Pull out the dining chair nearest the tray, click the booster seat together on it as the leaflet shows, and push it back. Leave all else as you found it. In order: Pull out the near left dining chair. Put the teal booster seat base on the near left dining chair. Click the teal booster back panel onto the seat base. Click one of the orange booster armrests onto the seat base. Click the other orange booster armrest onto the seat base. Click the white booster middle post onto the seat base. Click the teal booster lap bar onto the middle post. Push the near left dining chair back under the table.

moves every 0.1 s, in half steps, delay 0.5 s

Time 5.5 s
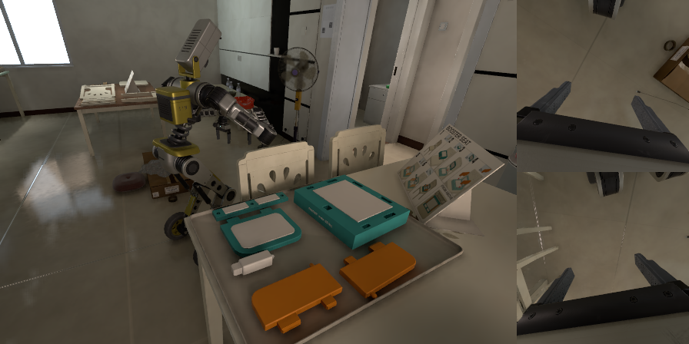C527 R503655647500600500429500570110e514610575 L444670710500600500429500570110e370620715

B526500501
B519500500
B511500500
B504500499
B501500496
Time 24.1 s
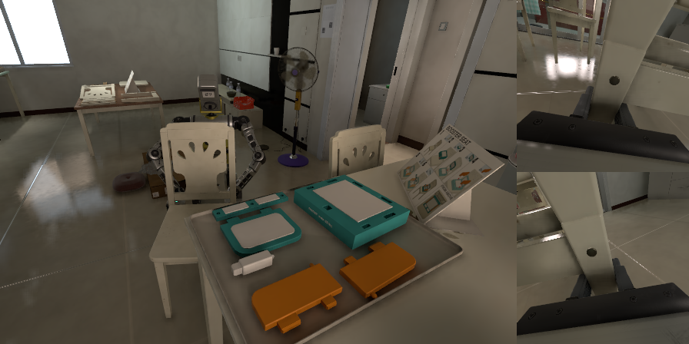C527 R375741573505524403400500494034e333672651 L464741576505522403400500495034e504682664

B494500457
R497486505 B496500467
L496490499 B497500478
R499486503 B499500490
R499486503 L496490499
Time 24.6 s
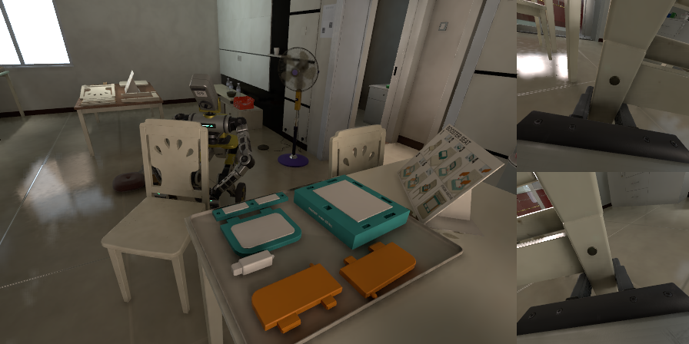C527 R336741595480524405402500521035e316672682 L423741575480522405402500521035e485682649

hold
hold
R501500502500500500500 L500506500500500500500
R500516500500500500540 L500516500500500500540
R502524499500500500540 L502526499500500500540
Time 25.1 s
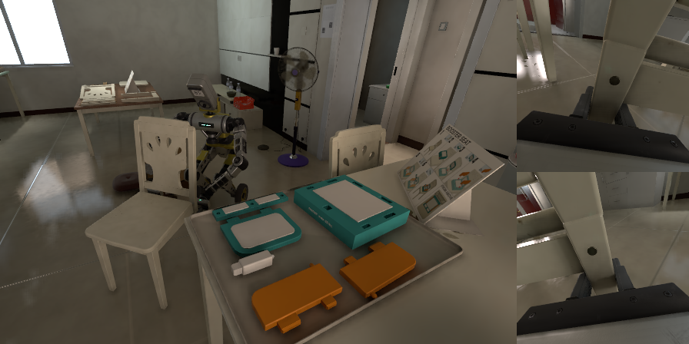C527 R322741608469524408405500532035e312672696 L406741578469522408405500532035e476682645

R506522498500500500528 L498524501500500500531
R506516500 L497516505
R506520513 L508520516
R509514533 L514510535
R516500549 L520496554
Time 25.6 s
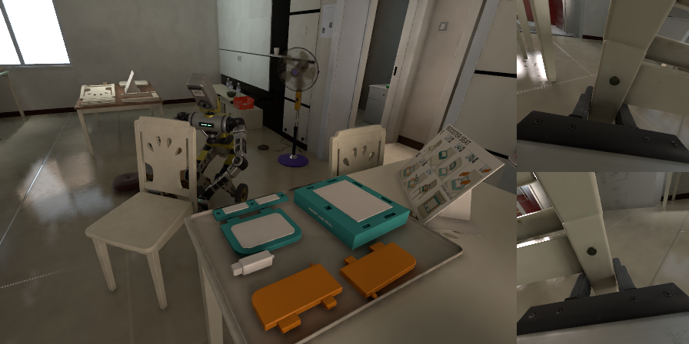C527 R322742609469524408405500532052e313673696 L406743578469522407405500532049e475683645

R521488569504500499500 L533482567504500499500
R518476580504500499500e459476535 L544468570506500498500e572476495
R491454570510500497500 L560452543511500496500e585454489
R466438555517500494500 L574440514517500494500e593436488
R452428547521500493500e434422574 L578432500519500494500e597424494
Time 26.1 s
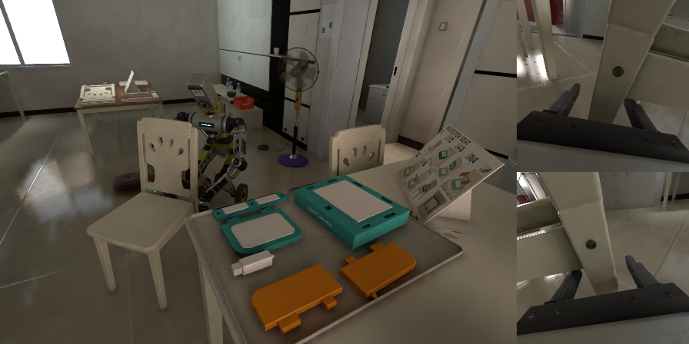C527 R323746611469523408405500532080e314676697 L407747581469522407405500532080e475686647

R452426545521498493500e443428590 L578430500521500493500e594420503
R455422542523498493500 L577428502521500493500
R461420542523500493500 L573426505523500493500
R469416540525500492500 L568422509523498493500
R477414539525498492500 L561418514523498493500
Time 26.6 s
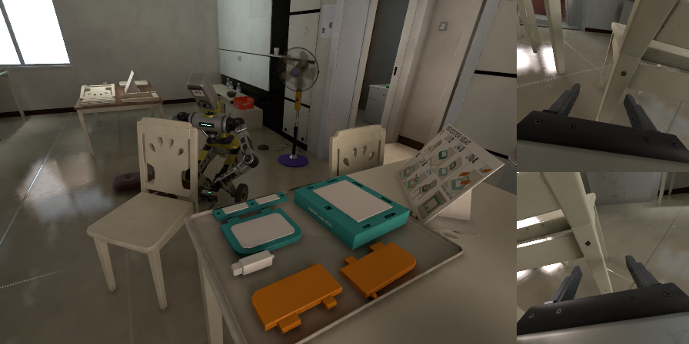C527 R323736629469531410405500532080e301666708 L421736595470530410405500532080e495677646

R488412535525498492500 L554416518525500492500
R497410535527500491500 L547412520527500491500
R502408533527500493500 L542408524527498491500
R506408532529498491500 L538408527529498491500
R516408529529498491500 L533406529529498491500
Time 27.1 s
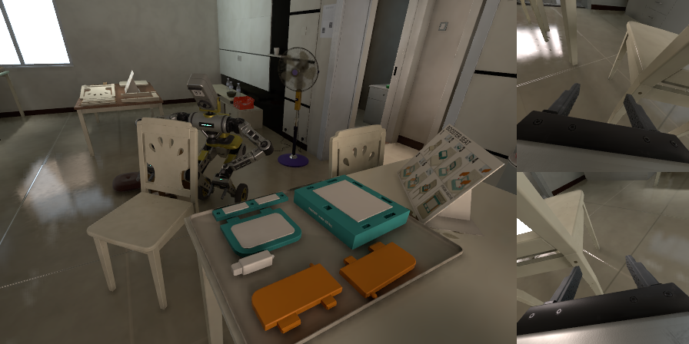C527 R311715641472552419405499532080e290646732 L441716596473550418405500531080e519655651

R525410525529498491500 L525406532529498491500
R531410524529500493500 L516406537529498491500
R535410522527500493500 L509404539529500491500e491462490
R540414519527500491500e501446451 L501404542529500491500
R540418514525500492500 L499408540527498491500
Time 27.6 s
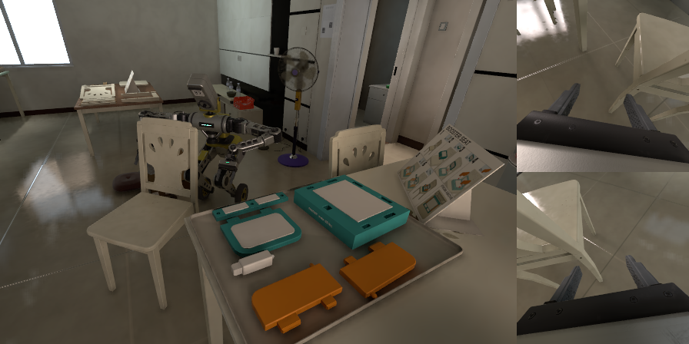C527 R311690650479572434405500531080e290639750 L453692603478570432405500530080e532640664

R533432512522500495500 L499426534523498493500
R524452509516500497500 L497446524516498492500
R514476504 L497472511
R504492501 L499490503504500499500
hold
